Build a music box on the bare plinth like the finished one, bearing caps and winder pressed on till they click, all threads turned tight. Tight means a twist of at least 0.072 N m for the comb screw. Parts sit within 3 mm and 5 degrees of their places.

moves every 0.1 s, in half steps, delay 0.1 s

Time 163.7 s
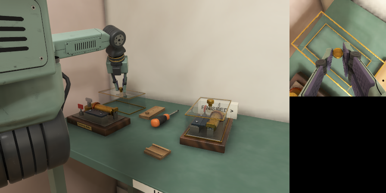C516 R471552483500588547600500500020e408511390

hold
hold
hold
R500486498
R497470495
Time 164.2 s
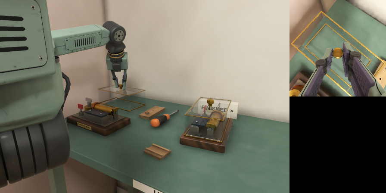C516 R471550483500588547600500500020e409510390

R492446483500498498500
R486430467
R476428447500498500500
R469436428500496500500e457472456
R463450416
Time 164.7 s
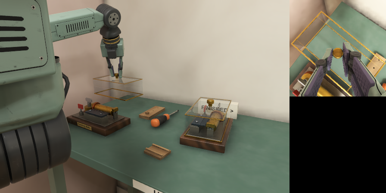C516 R468535474500588547600499501020e405503386

R459462409500498500500
R458476405500498500500
R458488405498496500500
R461500410498496501500
R464510421
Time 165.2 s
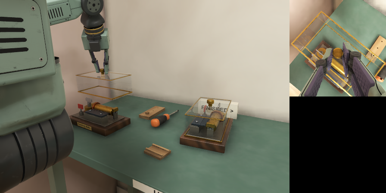C516 R456527447499588548600499504020e388499366

R476518447498498501500
R487520470
R495514486
hold
hold
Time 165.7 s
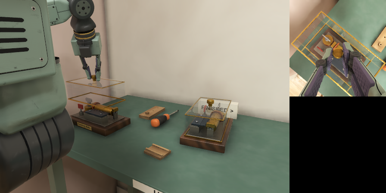C516 R453531439498588547600500505020e383501360

hold
R500508500
R500516500
R500520500
R502520500
R500526500
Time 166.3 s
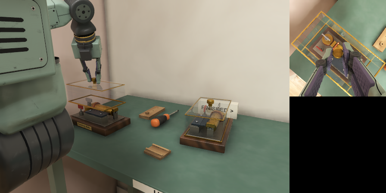C516 R453534439498588547600500505020e383502360

R500536498
R500542498
R500540500
R500532500
R498522500
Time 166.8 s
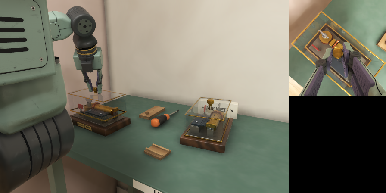C516 R453544439498588547600500505020e381506361

R500514498
R500508498
R500506500
R500506500
hold
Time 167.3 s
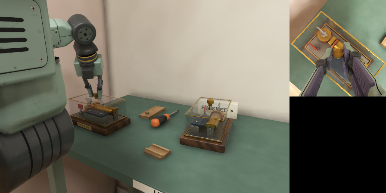C516 R453548439498588547600500505020e381509361

hold
R500502500500500500515
hold
R500502500
hold
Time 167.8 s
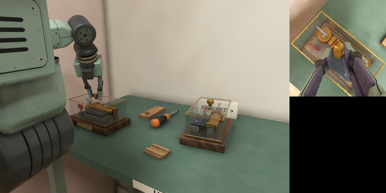C516 R453548439498588547600500505030e381509360

hold
hold
R500496500
R500482500
R500464500500500500540
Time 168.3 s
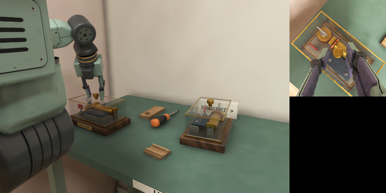C516 R453548439498588547600500505036e381509361

R500450498500500500540
R500434492500500500540
R499418479500500500540e506468491
R501410465500500500540e505466487
R500420452500500500540
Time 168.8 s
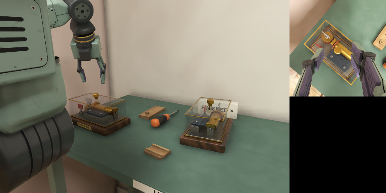C516 R453531436498588547600499505061e382502359

R502444453500500500540
R501476463500500500540
R500496477500500500537
hold
hold
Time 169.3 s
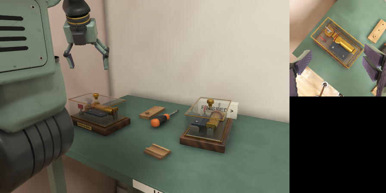C516 R453521427498588548600499505109e381497354

hold
hold
hold
hold
hold
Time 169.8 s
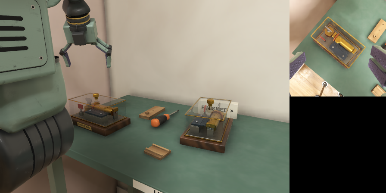C516 R453521427498588547600499505120e381497354

hold
hold
hold
hold
hold
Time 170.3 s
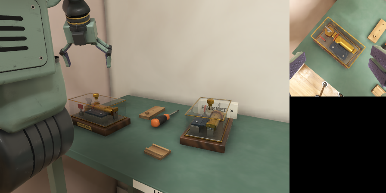C516 R453521427498588547600499505120e381497354

done
